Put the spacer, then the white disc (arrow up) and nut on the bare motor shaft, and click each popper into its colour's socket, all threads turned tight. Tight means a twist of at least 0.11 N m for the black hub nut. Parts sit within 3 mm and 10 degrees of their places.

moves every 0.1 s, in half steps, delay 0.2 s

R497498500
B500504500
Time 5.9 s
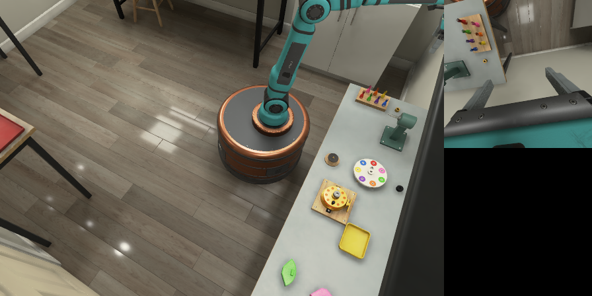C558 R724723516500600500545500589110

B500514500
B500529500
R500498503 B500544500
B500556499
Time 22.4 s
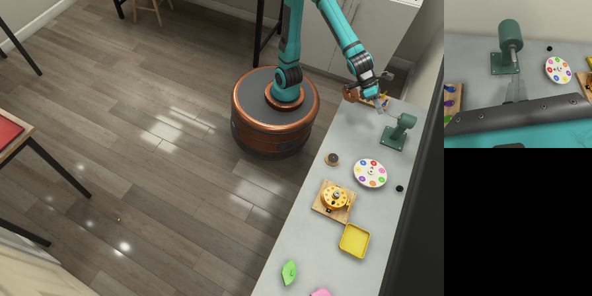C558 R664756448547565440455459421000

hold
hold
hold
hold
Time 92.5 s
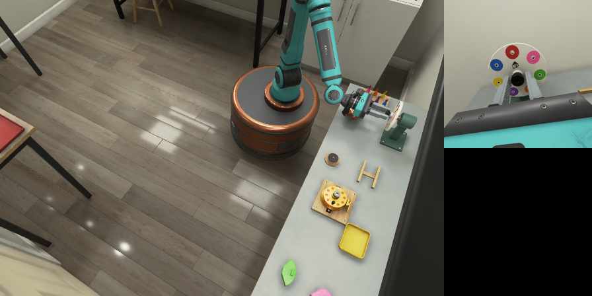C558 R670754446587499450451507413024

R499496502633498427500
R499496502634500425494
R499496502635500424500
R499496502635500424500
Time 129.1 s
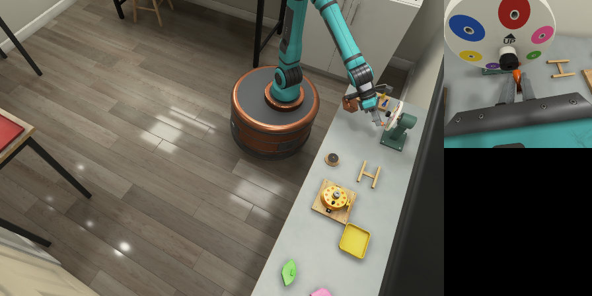C558 R666767441545566440454459421015

R515496494
R513496493
hold
hold
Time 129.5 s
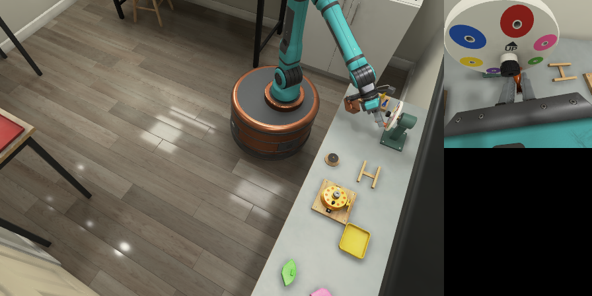C558 R668767440545567441455460420015

hold
R517496491
R527496486
R530496485
R528496484
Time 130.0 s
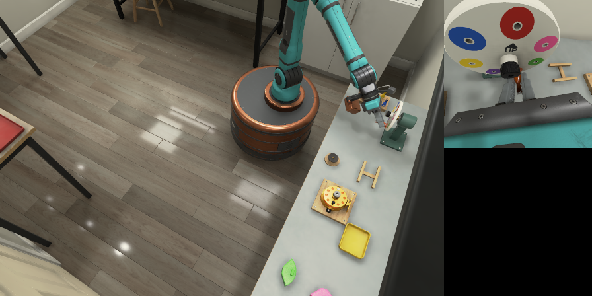C558 R668767440545567441455460420015

hold
hold
hold
hold
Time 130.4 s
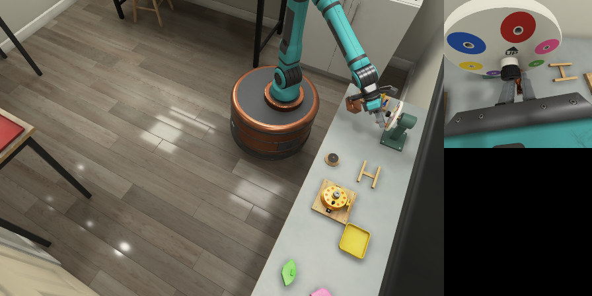C558 R668767440544568441455460420015

R511496493
R501496498497500495510
R500496500497500495509
hold
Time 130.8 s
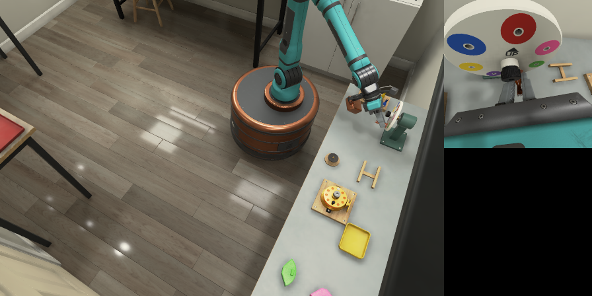C558 R669767439544568441455460420024

R496498505
hold
hold
hold
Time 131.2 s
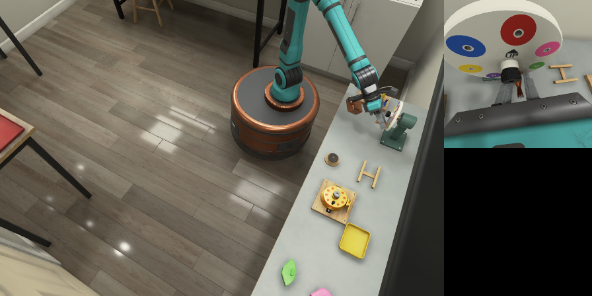C558 R669767439545567441455460420024

hold
hold
hold
hold
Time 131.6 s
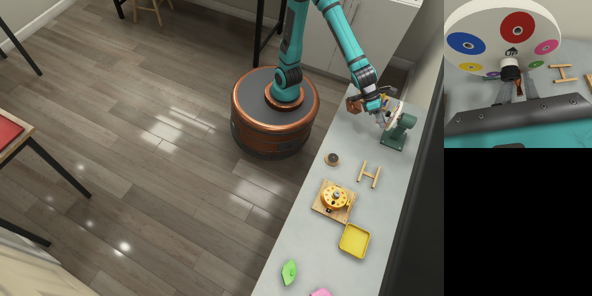C558 R668767439545566441455460420024

R499496504
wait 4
R495494506
R490488513
R483478522499498502500
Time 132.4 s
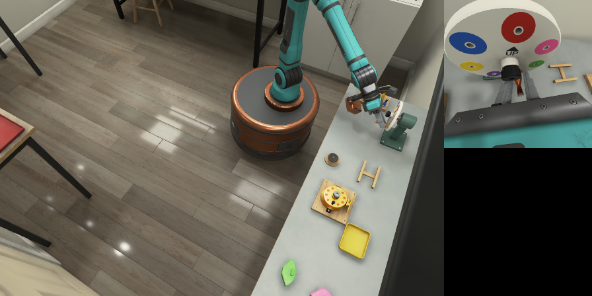C558 R668767440545566441455460420024

R477472533496494505500
R474466543490484513500
R475466554480470522500
R483470563467450538500
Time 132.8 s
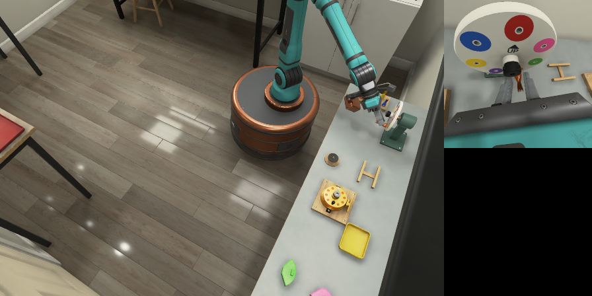C558 R666764444546566441458458420024

R492478571458432553500
R501486572449416564500
R509492576444408570500
R514498575440402572500
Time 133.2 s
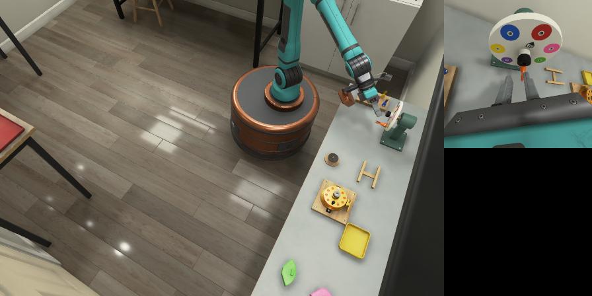C558 R664760452547566442488439421024

R517500575437398573500
R517504575437396570500
R518504573437396570500
R521506573436394567500
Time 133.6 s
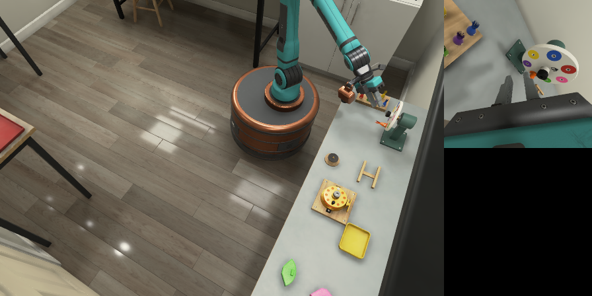C558 R667760465551568447557427461024

R522508571436394564500
R524514573437392563500
R524518570437394560500
R526522564441398555500
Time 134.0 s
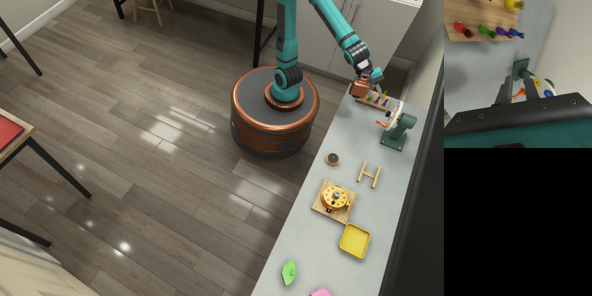C558 R670761475554570453583447516024

R525526556446404549500
R523530544459422539500
R521530532469440529500
R515526520483464518500
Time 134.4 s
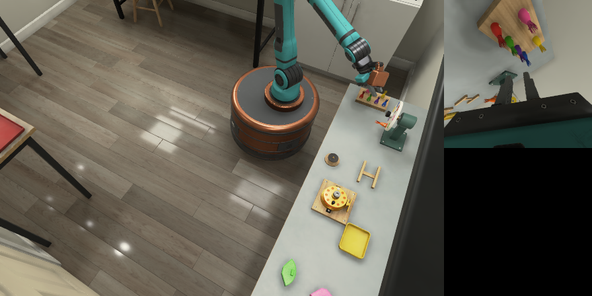C558 R674766485556574461566489574024

R510518510493480509500
hold
hold
hold
